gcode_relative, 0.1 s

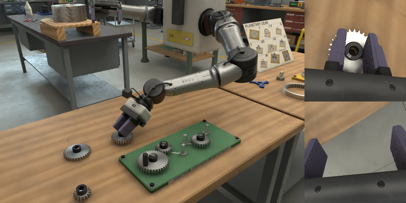R 542 44 355, 25 38 -89, 92 -37 10, 94. L 690 374 46, 82 0 -58, 0 -100 0, 27. Base. Camera 1041 1017 493, -54 -72 -43, -80 60 -1

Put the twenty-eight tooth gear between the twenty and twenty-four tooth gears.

T2 G91 G1 X-6.2 Y11.0 Z17.3 A0.2 B-0.1 C2.1 S14.4
